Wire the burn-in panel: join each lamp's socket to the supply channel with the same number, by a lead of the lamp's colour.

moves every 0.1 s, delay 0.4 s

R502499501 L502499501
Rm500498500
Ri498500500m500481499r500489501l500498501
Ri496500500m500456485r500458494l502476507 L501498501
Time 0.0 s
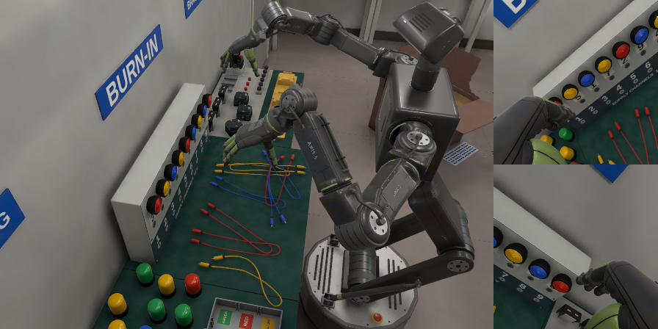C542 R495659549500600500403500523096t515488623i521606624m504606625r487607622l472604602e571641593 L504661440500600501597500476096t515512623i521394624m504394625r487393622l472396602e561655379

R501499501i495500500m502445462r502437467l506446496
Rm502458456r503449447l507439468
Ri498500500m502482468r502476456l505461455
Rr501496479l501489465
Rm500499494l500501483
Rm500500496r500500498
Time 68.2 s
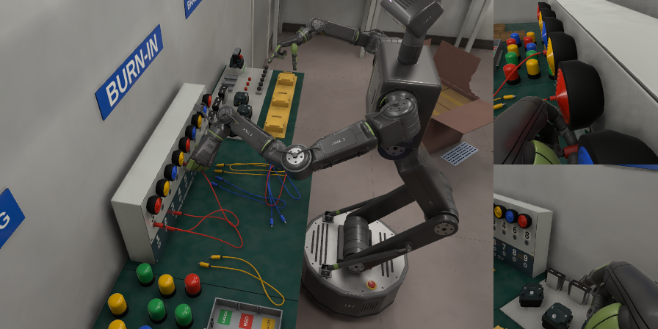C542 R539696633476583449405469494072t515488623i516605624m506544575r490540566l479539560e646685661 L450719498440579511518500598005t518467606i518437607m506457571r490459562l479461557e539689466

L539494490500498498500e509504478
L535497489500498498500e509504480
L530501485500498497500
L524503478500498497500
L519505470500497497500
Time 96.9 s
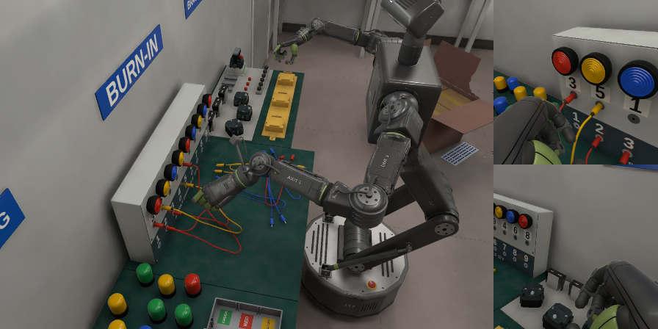C542 R540696633476583449405469494009t517530606i518564608m506544574r490540566l479539560e646685661 L469710454456582537577514562010t518470606i518435608m506456574r490460567l479461559e575674410

L505490520498519503500
L506490519498519503500
L506490519498519503500
L506490519498518503500e498494500
L506490519499518503500
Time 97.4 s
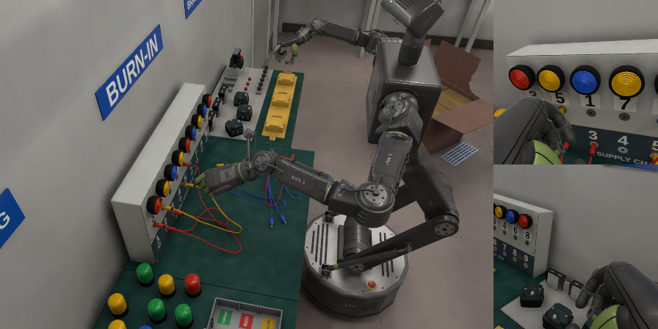C542 R540696633476583449405469494009t517530607i518564608m506543574r490540566l479539560e646685661 L473705466468582546594521528010t518470606i518435608m506456574r490460567l479461559e577671409

L505489519499519503500
L505491519499518503500
L505491518499517503500
L506491517499515503500
L506491517499512503500
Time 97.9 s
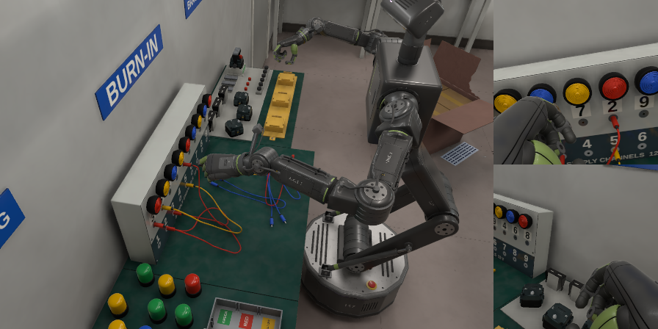C542 R540696633476583449405469494009t517530607i518564608m506543574r490540566l479539560e646685661 L476700475479583552596526498010t518470606i518435608m506456574r490460567l479461559e575670410

L505492516500508502500
L504492513500504501500
L504495508500502500500
hold
hold
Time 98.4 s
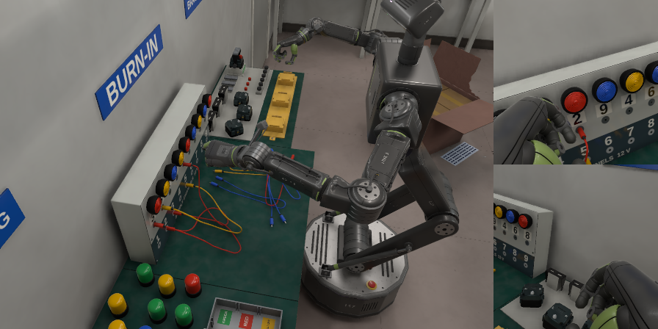C542 R540696633476583449405469494009t517530607i518564608m506543574r490540566l479539560e646685661 L479696485487583555592531475010t518470606i518435608m506456574r490460567l479461559e572671412

hold
B500502500
B500506500
B500513500
B500521500
B500528500
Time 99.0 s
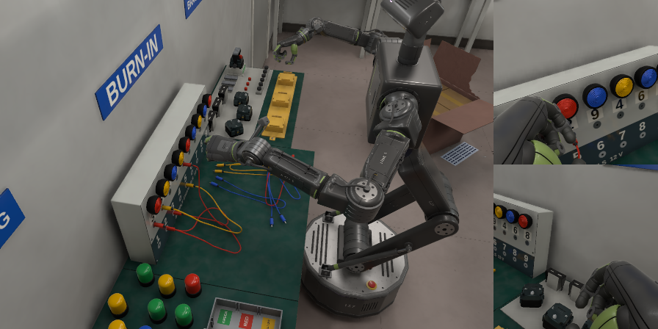C542 R539696633476582449405469494009t517530607i518564608m506543574r490540566l479539560e646685661 L479695487488583555591531473010t518470606i518435608m506456574r490460567l479461559e571671412

B500535500
B500541500
B500546499
B500551499
B500555500
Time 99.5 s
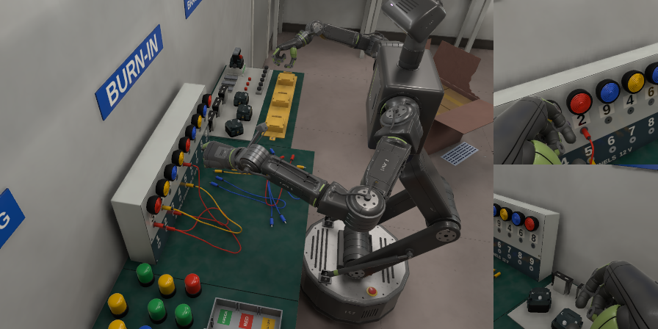C542 R537696619476582449405469494009t517530607i518564608m506543574r490540566l479539560e643685649 L477695473488583555591531473010t518470606i518435608m506456574r490460567l479461559e569671400

B500559500
B500562500
B500565500
B500567500
B500567499
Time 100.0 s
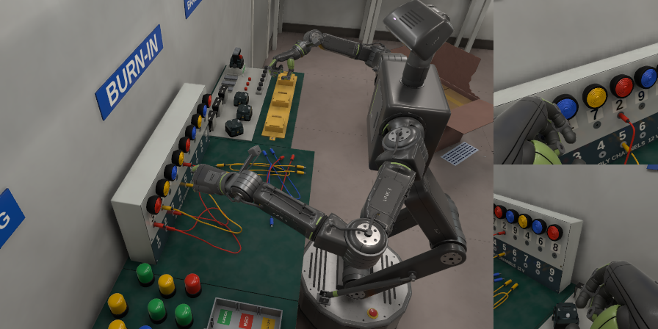C542 R531696591476583449405469494009t517530607i518564608m506543574r490540566l479539560e638685622 L471695445488583555591531473010t518470606i518435608m506456574r490460567l479461559e563671373

B500568499
B500568500
B500567500
B500564500
B500562499
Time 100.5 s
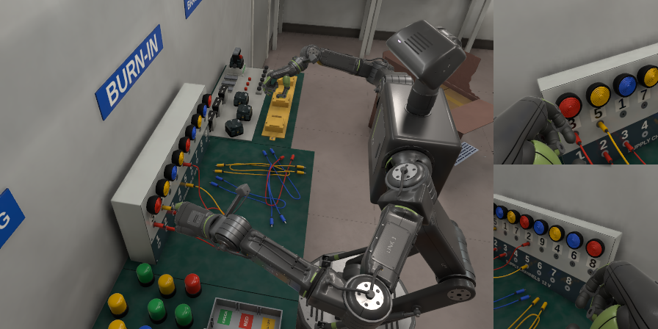C542 R524696555476583449405469494009t517530607i518564608m506543574r490540566l479539560e631685587 L463695409489583555591531473010t518470606i518435608m506456574r490460567l479461559e555671338

B500558500
B501554500
B501549500
B500544499
B500539500
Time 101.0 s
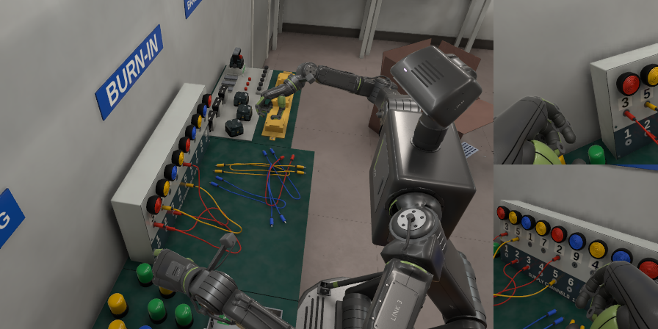C542 R518696525476583449405469494009t517530607i518564608m506543574r490540566l479539560e624685553 L457695379489582555591531473010t518470606i518435608m506456574r490460567l479461559e548671305

B500532500
B500525500
B500519500
B500512500
hold
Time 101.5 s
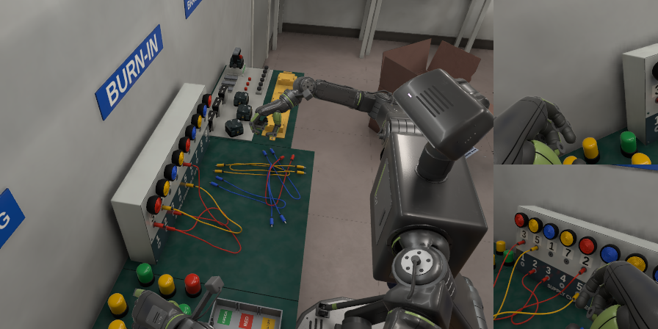C542 R512695501476583449405469494009t517530607i518564608m506543574r490540566l479539560e619685531 L452695355489582556591531473010t518470606i518435608m506456574r490460567l479461559e543671282

hold
hold
hold
hold
hold
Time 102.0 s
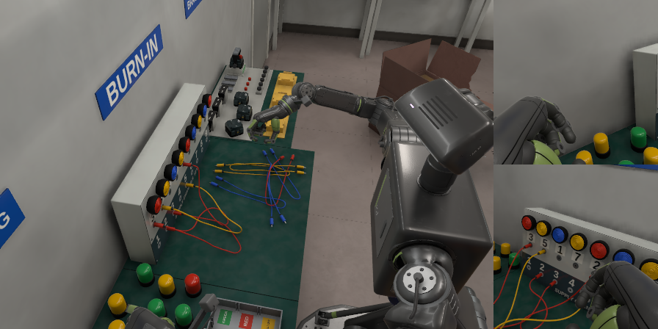C542 R512696498476583449405469494009t517530607i518564608m506543574r490540566l479539560e618685525 L451695352489583555591531472010t518470606i518435608m506456574r490460567l479461559e542671277

hold
hold
hold
R498504501
R494510501
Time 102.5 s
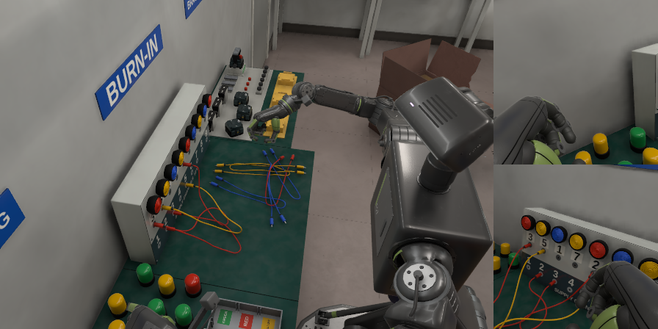C542 R512696498476583449405469494009t517530607i518564608m506543574r490540566l479539560e618685525 L451695352489583555591531472010t518470606i518435608m506456574r490460567l479461559e542671277

R490515502
R488518502500501500500
R489516502500504500500
R492513502501508499500
R494510502501511498500
R495509501501514498500
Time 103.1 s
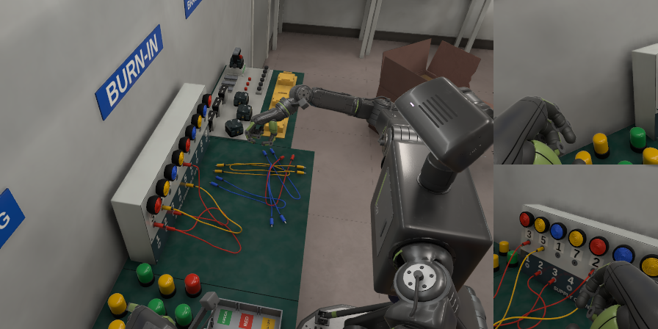C542 R507702498476582449405469495009t517530607i518564608m506543574r490540566l479539560e615687525 L451695352489583555591531472010t518470606i518435608m506456574r490460567l479461559e542671277

R495510501500516498500
R494510500500518498500
R494510500500518498500
R494510501500518498500
R494511501499519497500
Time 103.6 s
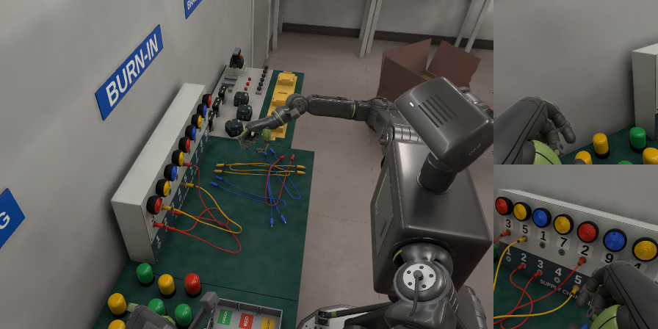C542 R503709500469584455405473515009t517530607i518564608m506543574r490540566l479539560e616684526 L451695352489583555591531472010t518470606i518435608m506456574r490460567l479461559e542671277

R493510501499520497500
R493510502500519498500
R493509502500519498500
R493510501499519498500
R493510500499519498500
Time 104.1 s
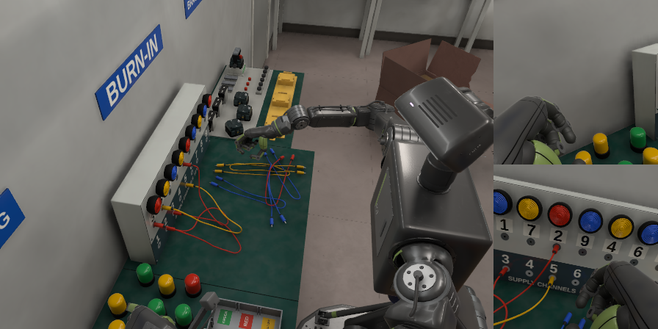C542 R499715501460585467414478547009t517530607i518564608m506543574r490540566l479539560e613694522 L451695352489583555591531472010t518470606i518435608m506456574r490460567l479461559e542671277

R494510501499518498500
R494510501499518498500
R493511501498519498500e477517483
R493511501498519498500e476515482
R493510502498519498500
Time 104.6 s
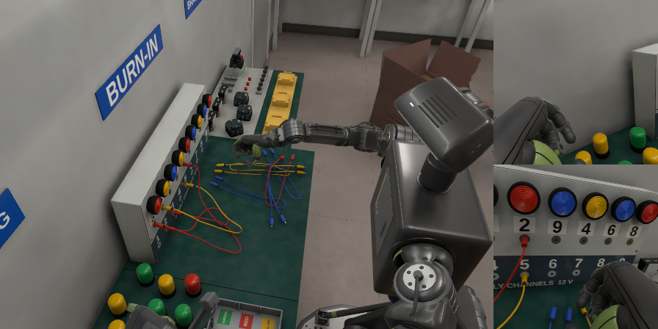C542 R494721502454587480435482574009t517530607i518564608m506543574r490540566l479539560e603709513 L451695352489583555591531472010t518470606i518435608m506456574r490460567l479461559e542671277

R493510501498518498500
R493511501498518498500
R493511501498518498500
R493510501498519499500
R493510502498519499500
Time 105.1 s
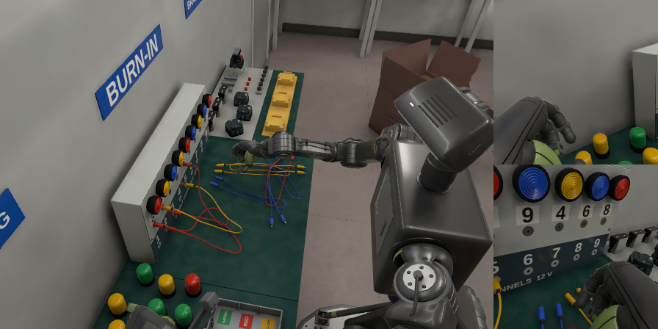C542 R490727503453588493464488592009t517530607i518564608m506543574r490540566l479539560e591718503 L451695352489583555591531472010t518470606i518435608m506456574r490460567l479461559e542671277

R493511501498519499500
R493510501497518500500e477502482
R493510502497518500500e477499483
R493510502498519500500e476498482
R492510502498519500500
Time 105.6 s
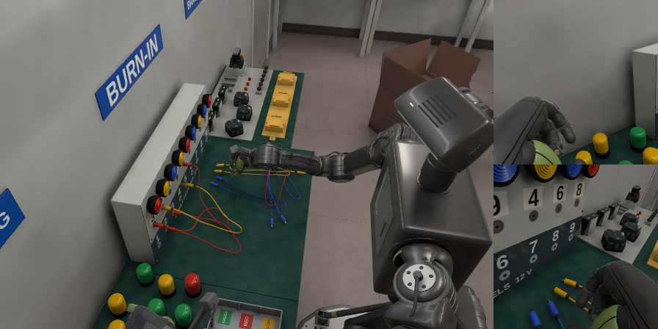C542 R486733504455589504494492599009t517530607i518564608m506543574r490540566l479539560e578722491 L451695352489583555591531472010t518470606i518435608m506456574r490460567l479461559e542671277

R493510502497518500500
R493509501497516501500
R494509501498513501500
R493510502499511500500
R492511503499508500500
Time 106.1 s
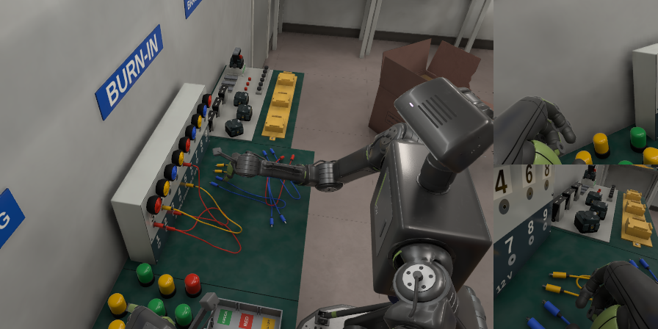C542 R482739505458590515528497596009t517530607i518564608m506543574r490540566l479539560e566721482 L451695352489583555591531472010t518470606i518435608m506456574r490460567l479461559e542671277

R492510503499504501500
R493510502
R497506501500500500500
R500501501
hold
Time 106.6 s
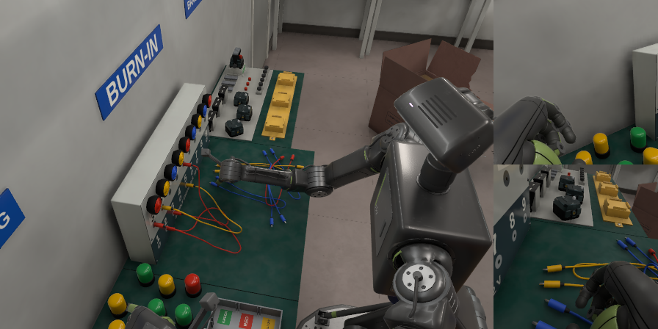C542 R477745506462590521547500588009t517530607i518564608m506543574r490540566l479539560e558718476 L451695352489582555591531473010t518470606i518435608m506456574r490460567l479461559e542671277

hold
hold
hold
R501500501
R501500502
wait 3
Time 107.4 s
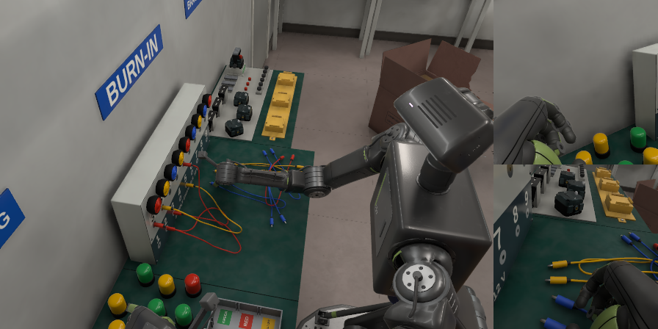C542 R476747506461590521548500588009t517530607i518564608m506543574r490540566l479539560e558718475 L451695352489582555591531472010t518470606i518435608m506456574r490460567l479461559e542671277

R499499499501501500500
R497500498503501499500
R495502497505501497500
R494502497506501497500
R494503498506502497500
R495503500506502497500
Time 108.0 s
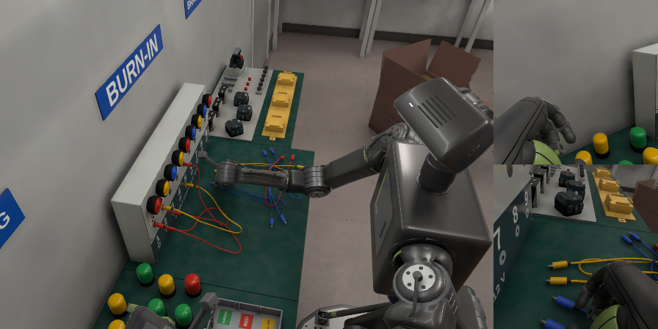C542 R475748506462590523548498587009t517530607i518564608m506543574r490540566l479539560e557717475 L451695352489582555591531472010t518470606i518435608m506456574r490460567l479461559e542671277

R496505501505501497500
R497506501
R498507500501500500500
R499506501
R500503501
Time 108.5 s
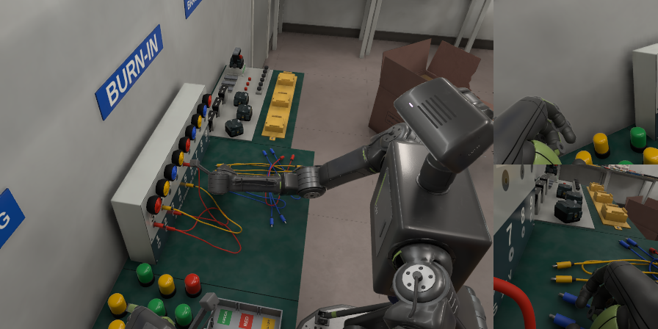C542 R472750506469589533550486585009t517530607i518564608m506543574r490540566l479539560e551713471 L451695352489582555591531472010t518470606i518435608m506456574r490460567l479461559e542671277

hold
hold
hold
R501501501
R501502501
